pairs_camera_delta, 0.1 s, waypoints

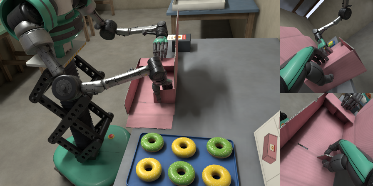R 86 30 1038, 9 88 47, 23 -47 85, 24, tips 15 42 122, 21 54 121, 2 108 126, -12 109 120, -28 79 109. L 93 -176 1246, 0 100 -1, 20 1 98, 45, tips 14 -17 124, 21 -76 125, 4 -77 124, -12 -77 121, -28 -78 110. Base. Camera 1442, -10 -82 -56

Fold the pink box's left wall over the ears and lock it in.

R: position x=-1 y=+10 z=+6 rotation rx=-2.5 ry=-0.9 rz=+1.4 grip=-14 thumb thumb_x=+3 thumb_y=+12 thumb_z=-5 index index_x=+0 index_y=-8 index_z=-3 middle middle_x=+0 middle_y=+5 middle_z=+0 ring ring_x=+0 ring_y=+0 ring_z=+0 little little_x=+0 little_y=+1 little_z=+0 | L: position x=+3 y=+14 z=+4 rotation rx=+14.5 ry=-0.2 rz=-2.9 grip=-1 thumb thumb_x=+0 thumb_y=+0 thumb_z=+0 index index_x=+0 index_y=+0 index_z=+0 middle middle_x=+0 middle_y=+1 middle_z=+1 ring ring_x=+0 ring_y=+0 ring_z=+0 little little_x=+0 little_y=+0 little_z=+0 | base forward=+0 left=+0 turn_left=+0.0
